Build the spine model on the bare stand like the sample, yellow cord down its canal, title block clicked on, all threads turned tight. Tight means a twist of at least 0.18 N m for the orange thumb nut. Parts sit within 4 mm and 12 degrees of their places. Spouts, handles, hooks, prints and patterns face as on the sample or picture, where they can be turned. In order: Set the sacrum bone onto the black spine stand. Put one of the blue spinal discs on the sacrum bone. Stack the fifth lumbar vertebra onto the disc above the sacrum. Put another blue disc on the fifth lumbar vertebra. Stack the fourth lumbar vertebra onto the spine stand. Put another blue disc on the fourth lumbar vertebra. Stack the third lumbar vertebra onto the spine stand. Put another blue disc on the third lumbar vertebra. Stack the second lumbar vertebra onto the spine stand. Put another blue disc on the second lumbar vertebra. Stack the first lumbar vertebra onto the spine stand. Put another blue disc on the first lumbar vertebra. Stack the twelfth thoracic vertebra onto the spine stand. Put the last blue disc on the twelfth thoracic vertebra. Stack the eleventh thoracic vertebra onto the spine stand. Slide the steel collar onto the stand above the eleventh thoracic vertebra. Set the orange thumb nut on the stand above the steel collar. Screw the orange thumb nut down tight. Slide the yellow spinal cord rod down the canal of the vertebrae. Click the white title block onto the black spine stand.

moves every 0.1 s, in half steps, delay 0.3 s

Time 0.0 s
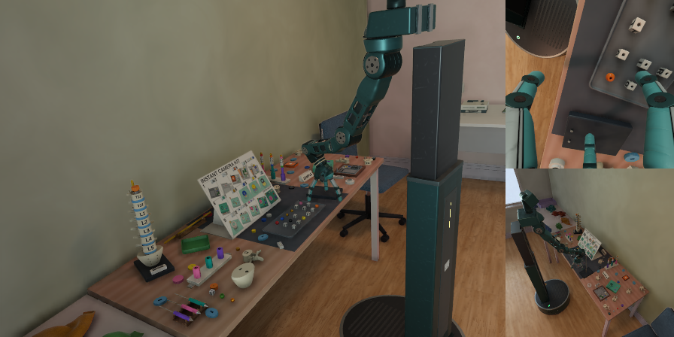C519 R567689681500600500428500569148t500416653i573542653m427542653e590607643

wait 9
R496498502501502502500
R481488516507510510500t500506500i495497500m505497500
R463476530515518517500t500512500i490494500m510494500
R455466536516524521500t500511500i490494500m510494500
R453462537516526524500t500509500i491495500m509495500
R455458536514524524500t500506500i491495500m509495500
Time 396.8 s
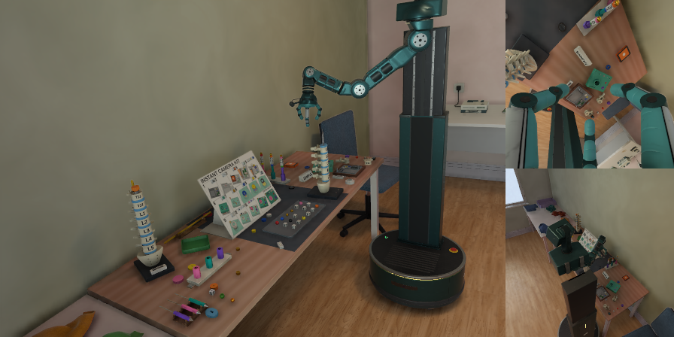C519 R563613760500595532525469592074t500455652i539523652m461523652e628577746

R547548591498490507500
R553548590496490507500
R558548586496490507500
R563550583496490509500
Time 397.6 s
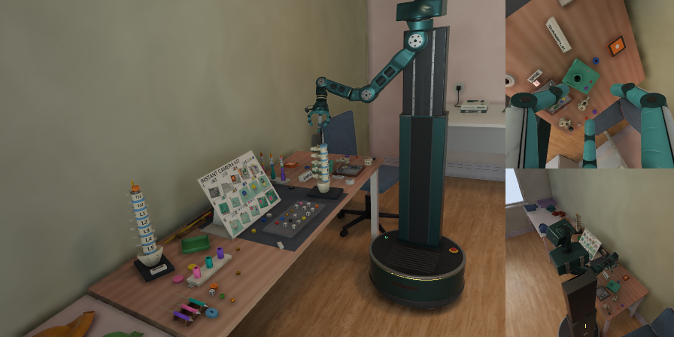C519 R582633798487595527513475596074t500455652i539523652m461523652e646589765

R588546558497492519500
R592544552497492521500
R599544544500492523500
R598542534500492525500
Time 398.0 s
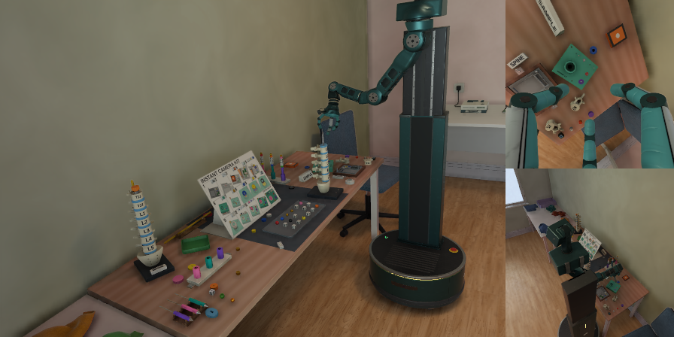C519 R597643812475594522509480598074t500455652i539523652m461523652e659594770

R593536525502494524500
R581528516502496522500
R548516508502498514500
R517506502
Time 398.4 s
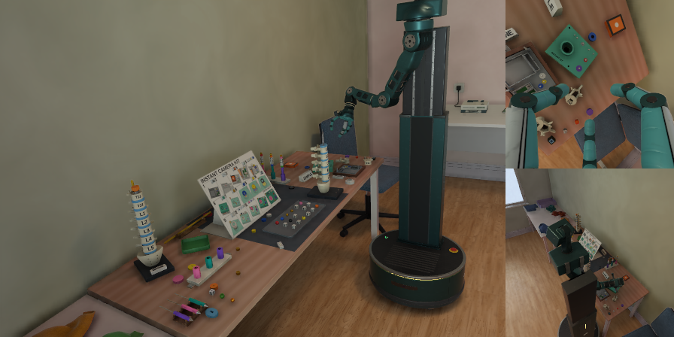C519 R617652821458589518506482598074t500455652i539523652m461523652e674600771

hold
hold
hold
hold
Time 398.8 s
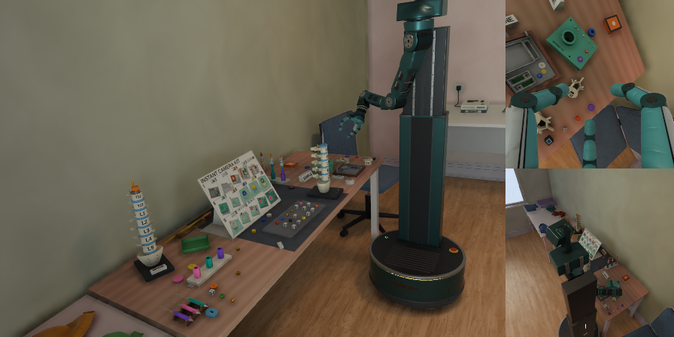C519 R628656824448584518506482598074t500455652i539523652m461523652e682602769

Ri504503500m503498501
hold
hold
Rm504498501
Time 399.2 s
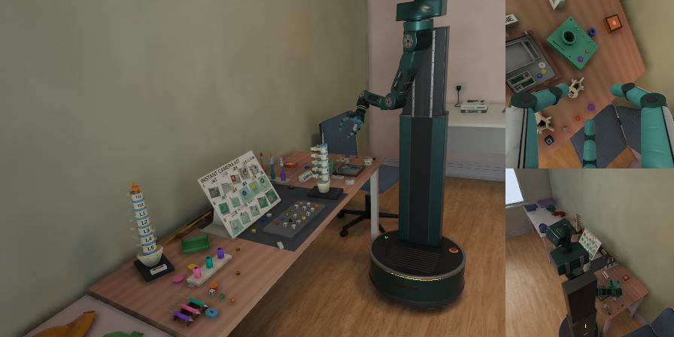C519 R627656824449584518506482598074t500455652i539523652m461523652e682602769

Rm504498500
Rm504498500
Rm505497500
hold
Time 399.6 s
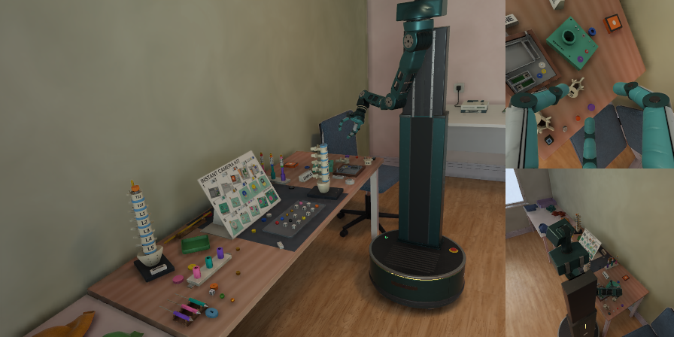C519 R627656824449584518506482598074t500455652i543525652m464521653e682602769

Rm504497500
Rm505497499
hold
Rm505497499
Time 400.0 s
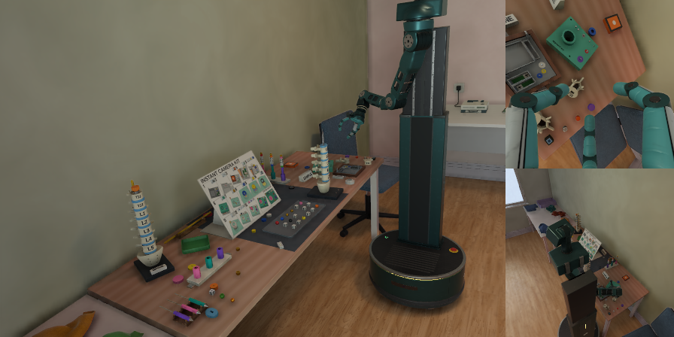C519 R627656824449584518506482598070t500455652i543525652m469518653e682602769

Rm504498500
R500508500m504498500e500508500
R500522500e500522500
R500538500e500536500
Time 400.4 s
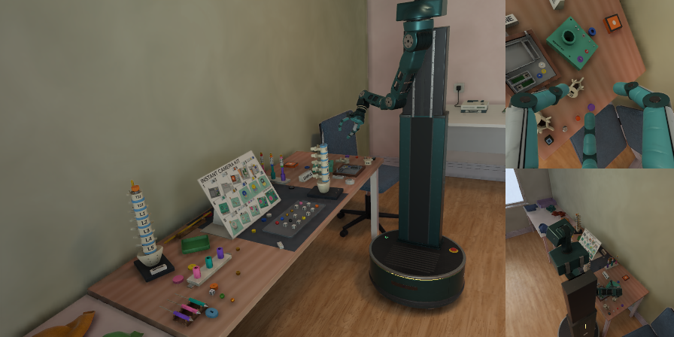C519 R627656824449584518506482598067t500455652i543525652m474515653e682602769

R500550500e500542500
R500554500e500544500
R500548500e500544500
R500544500e500544500
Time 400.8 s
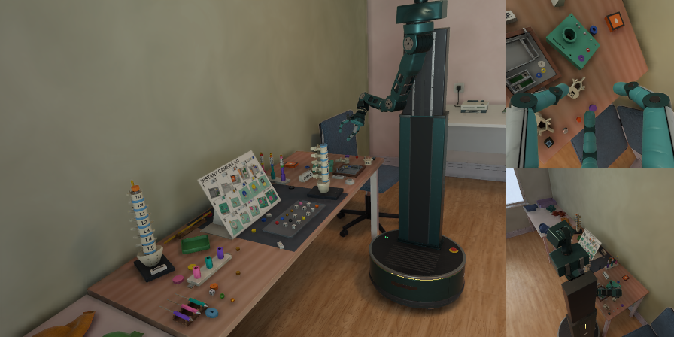C519 R627659824449584518506482598064t500455652i543525652m478513653e681606769

R500540500e500544500
R500544500e500544500
R500542500e500544500
R500542500e500544500
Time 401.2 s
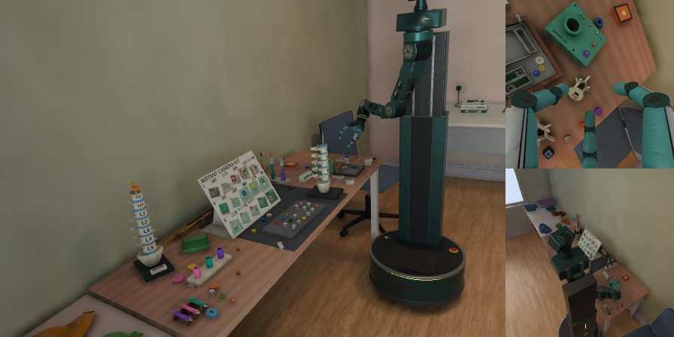C519 R627671824449584518506482598064t500455652i543525652m478513653e681615769

R500532500e500544500
R500518500e500532500
hold
hold
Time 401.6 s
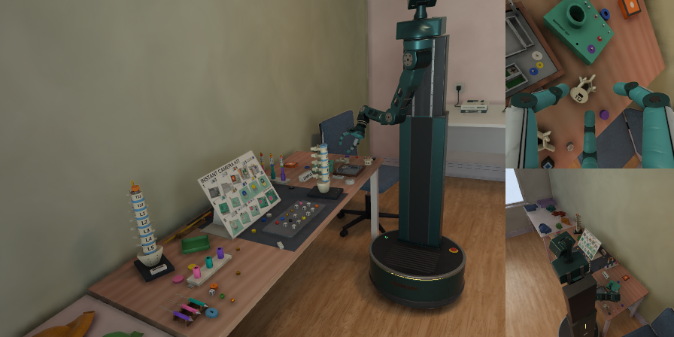C519 R627679824449584518506482598064t500455652i543525652m478513653e681625769

hold
hold
R499506502
R491522515500496500500
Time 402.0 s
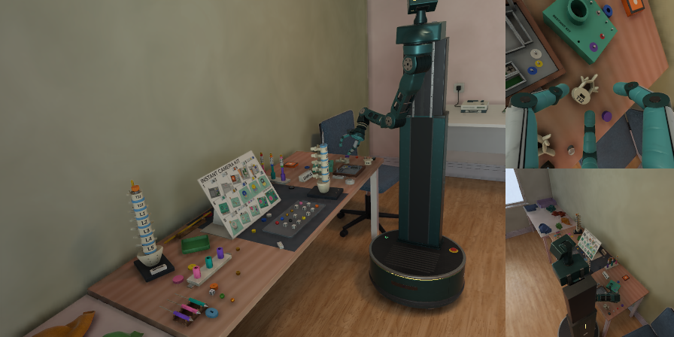C519 R627682824449584518506482598064t500455652i543525652m478513653e681629769

R482540527500492500500
R482548525500492500500
R490548515
R495542505
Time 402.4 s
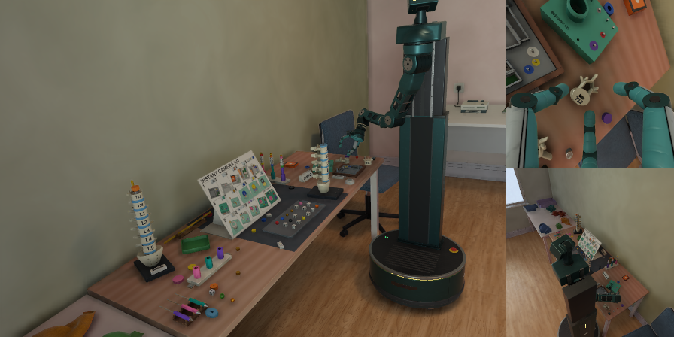C519 R626685826448584517504482598064t500455652i543525652m478513653e681628770

R500532500
R502524499
R502518499
R500510500
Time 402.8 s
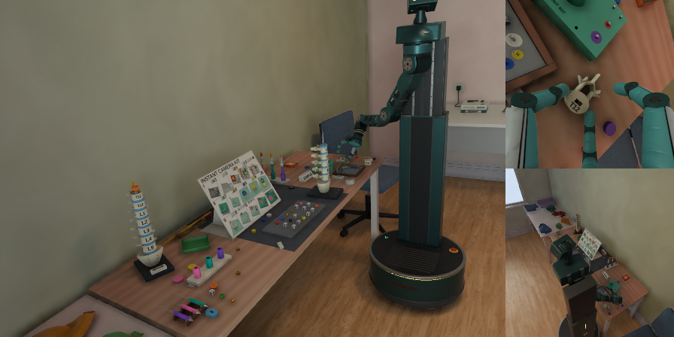C519 R624694829448584516502482598064t500455652i543525652m478513653e678623778

hold
R500500500
R500500500
hold
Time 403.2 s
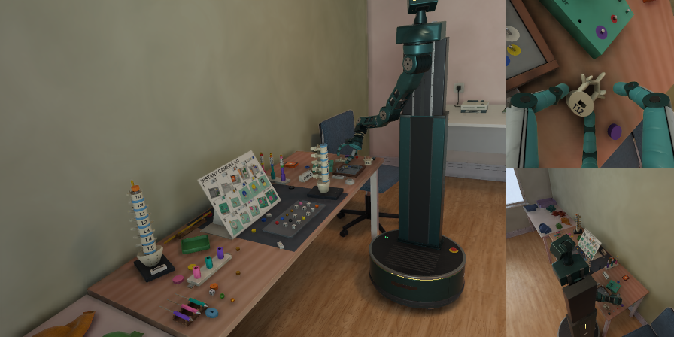C519 R624697828448584516502482598064t500455652i543525652m478513653e677622779

Rt500506500m505497500
hold
hold
Rt500506500m506497499
Rt500508499m508496498
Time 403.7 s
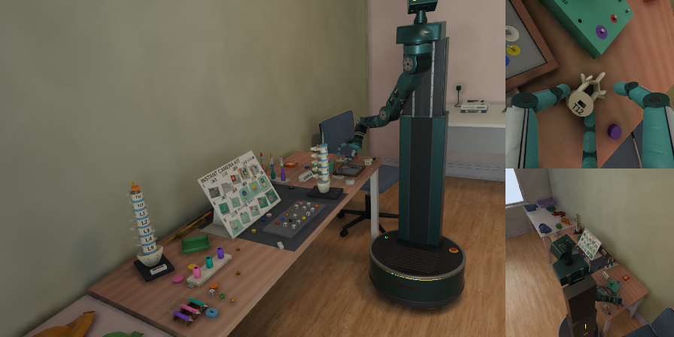C519 R624698828448584516502482598061t500458653i543525652m480512653e677622779

Rt500511499m510494497
Rt500512497m511493495
Rt500513497m513493494
Rt500514496m513492493
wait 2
R500478500
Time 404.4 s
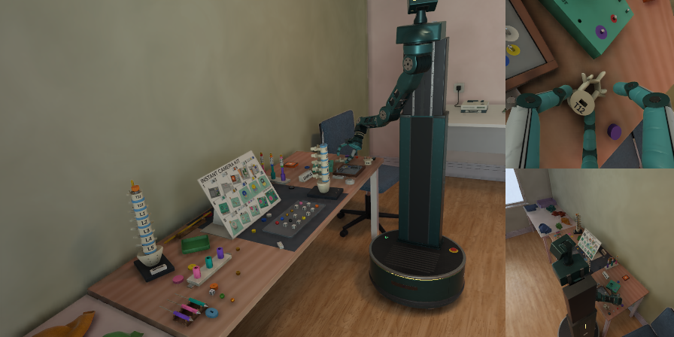C519 R624698828448584516502482598058t500460653i543525652m481511654e677622779

R496454501500498500500
R479430497503498497500
R457418493504498493500
R431420483508500490500
R411430478510502489500
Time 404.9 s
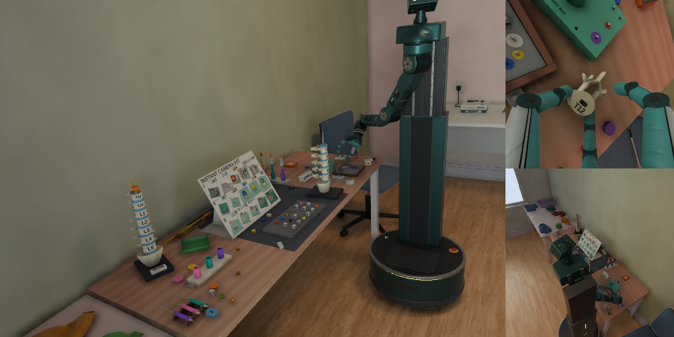C519 R623691829448584516501482598058t500461653i543525652m481511654e677623778

R405438469510502489500
R405438463510502491500
R410438456511504493500
R414438448509504496500
